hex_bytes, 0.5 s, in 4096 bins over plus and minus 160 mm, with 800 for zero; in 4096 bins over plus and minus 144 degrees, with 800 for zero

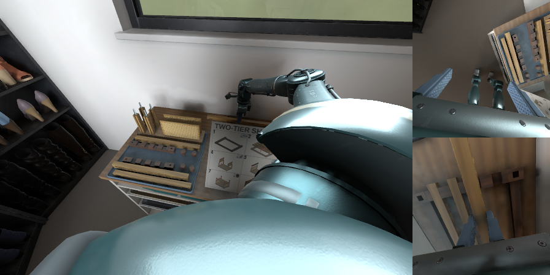R 192 521 630, 0 100 0, 21 0 98, 22. L -458 175 176, 0 100 0, 74 0 67, 110. Base. Head -42 47. Camera 610, 0 73 68, 100 0 0

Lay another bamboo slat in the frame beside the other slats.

71F80E8417F9802800FFF800800800800800800000800800800800800
